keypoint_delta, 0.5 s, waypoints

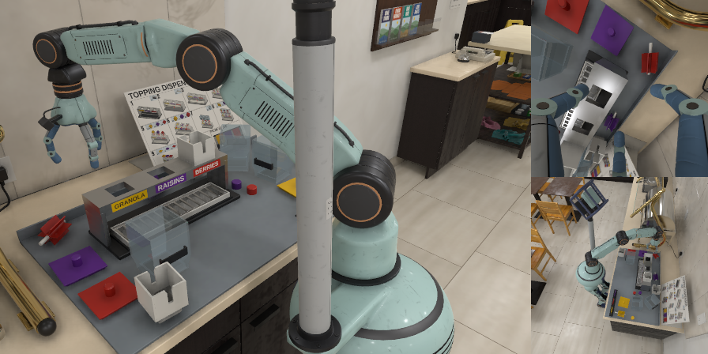R -431 451 915, 0 100 1, -72 -1 70, 97, tips 0 -56 147, 49 29 147, -49 28 147. Base. Camera 698, 1 49 87, 100 -1 0

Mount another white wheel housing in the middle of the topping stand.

R517484527496500491504500511t500497500i502501500m498501500 B500500500
